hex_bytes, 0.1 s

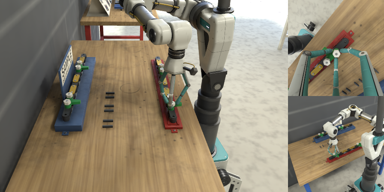R 126 600 906, 0 100 -1, -95 -1 -30, 32, tips 0 -23 200, 19 12 199, -19 11 199. Base. Camera 666, 1 53 85, 100 -3 0

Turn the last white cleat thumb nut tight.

800800800800800800DF5800800800800800800800800800800800800
